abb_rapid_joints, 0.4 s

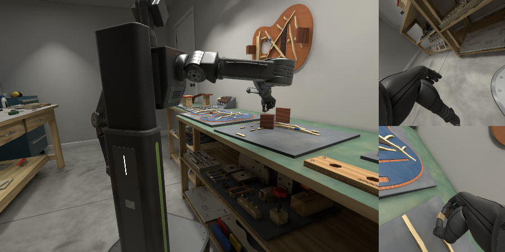R joints 42 81 -49 105 54 -59 49, 507 -449 854, 0 -1 -100, 95 -32 0, 5, tips 15 27 90, 15 50 91, 6 37 55, -8 35 49, -18 34 44. L joints 8 43 -112 78 135 68 -31, 128 288 436, 6 5 -100, -98 -21 -7, 81, tips 13 10 103, 18 -89 104, 3 -90 105, -11 -90 102, -24 -88 86. Torso joints 641. Base. Camera -663 -513 1035, 88 42 -22, 42 -91 -5
T_ROB_R: MoveAbsJ [42.0,80.8,-49.3,105.0,53.7,-58.8,49.3], vmax, fine, tool0;
T_ROB_R: g_MoveTo 4.7;
T_ROB_R: Set_thumb [15.1,26.6,89.9];
T_ROB_R: Set_index [15.1,50.3,91.4];
T_ROB_R: Set_middle [5.6,37.4,54.6];
T_ROB_R: Set_ring [-8.1,34.6,48.6];
T_ROB_R: Set_little [-18.0,33.8,44.3];
T_ROB_L: MoveAbsJ [7.6,43.1,-112.0,77.9,134.8,68.5,-31.0], vmax, fine, tool0;
T_ROB_L: g_MoveTo 80.6;
T_ROB_L: Set_thumb [12.7,10.4,103.3];
T_ROB_L: Set_index [17.7,-89.1,104.2];
T_ROB_L: Set_middle [3.4,-89.6,105.2];
T_ROB_L: Set_ring [-10.5,-90.1,102.1];
T_ROB_L: Set_little [-23.7,-87.9,85.7];
Set_torso [641.3];
Set_base [0.0,0.0,0.0];

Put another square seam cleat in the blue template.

T_ROB_R: MoveAbsJ [49.2,62.1,-52.7,104.4,45.7,-68.3,47.8], vmax, fine, tool0;
T_ROB_R: g_MoveTo 0.0;
T_ROB_R: Set_thumb [15.0,29.4,88.8];
T_ROB_R: Set_index [16.0,47.3,90.0];
T_ROB_R: Set_middle [5.6,36.9,54.9];
T_ROB_R: Set_ring [-8.2,34.3,48.9];
T_ROB_R: Set_little [-17.6,33.3,44.6];
T_ROB_L: MoveAbsJ [7.6,42.9,-112.0,77.5,134.8,68.4,-30.9], vmax, fine, tool0;
Set_torso [642.1];
Set_base [0.1,0.1,0.0];
